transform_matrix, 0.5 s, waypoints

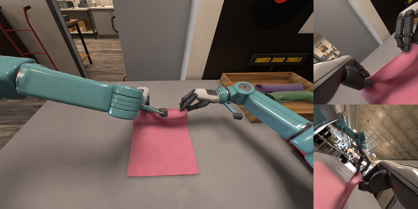R 542 -109 932, 1 70 -72, 2 72 70, 0, tips 17 39 126, 22 51 126, 7 48 125. L 536 44 939, 23 -5 -97, -97 1 -23, 0, tips 14 -37 126, 21 -52 126, 3 -48 126. Base. Head 0 43. Camera 185 0 1285, 73 0 -68, 0 -100 0
right matrix: -1.000 0.018 0.006 0.542 0.017 0.719 0.695 -0.109 0.008 0.695 -0.719 0.932; gripper: 0.000; thumb: 0.017 0.039 0.126; index: 0.022 0.051 0.126; middle: 0.007 0.048 0.125
left matrix: -0.017 -0.973 0.230 0.536 -0.999 0.005 -0.053 0.044 0.051 -0.230 -0.972 0.939; gripper: 0.000; thumb: 0.014 -0.037 0.126; index: 0.021 -0.052 0.126; middle: 0.003 -0.048 0.126
base: 0.000 0.000 0.000
head: 0.000 0.749

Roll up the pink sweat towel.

right matrix: -0.998 0.057 0.040 0.588 0.069 0.752 0.655 -0.110 0.007 0.657 -0.754 0.891; thumb: 0.019 0.076 0.107; index: 0.019 0.027 0.113; middle: 0.005 0.037 0.118
left matrix: -0.015 -0.984 0.179 0.582 -0.998 0.005 -0.055 0.043 0.053 -0.180 -0.982 0.896; thumb: 0.019 -0.074 0.108; index: 0.019 -0.029 0.114; middle: 0.006 -0.035 0.119
